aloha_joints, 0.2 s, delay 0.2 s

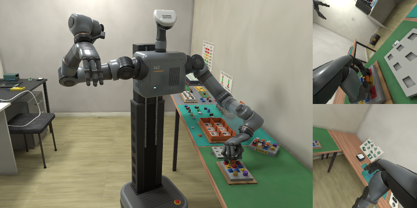R joints -30 76 76 128 98 -99 20, 352 -458 434, 0 0 -100, 100 0 0, 96, tips 17 -13 122, 29 106 123, 6 107 125, -18 107 121. L joints 25 35 -26 96 81 -67 -81, 579 102 39, 35 -22 -91, 22 96 -15, 5, tips 17 -29 108, 25 -57 109, 6 -44 66, -13 -42 58. Torso joints 681. Base. Camera 1222 -658 644, -83 45 -34, 47 88 2
[0.435, 0.619, -0.445, 1.672, 1.416, -1.169, -1.418, 0.05, 0.017, -0.029, 0.108, 0.025, -0.057, 0.109, 0.006, -0.044, 0.066, -0.013, -0.042, 0.058, -0.517, 1.326, 1.324, 2.230, 1.707, -1.723, 0.354, 1.00, 0.017, -0.013, 0.122, 0.029, 0.106, 0.123, 0.006, 0.107, 0.125, -0.018, 0.107, 0.121, 0.681, 0.000, 0.000, 0.000]

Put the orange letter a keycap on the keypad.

[0.434, 0.619, -0.446, 1.671, 1.415, -1.167, -1.419, 0.11, 0.017, -0.026, 0.108, 0.025, -0.061, 0.109, 0.006, -0.044, 0.066, -0.013, -0.042, 0.058, -0.517, 1.326, 1.324, 2.229, 1.707, -1.723, 0.353, 1.00, 0.017, -0.013, 0.122, 0.029, 0.106, 0.124, 0.006, 0.107, 0.125, -0.018, 0.107, 0.121, 0.681, 0.000, 0.000, 0.000]
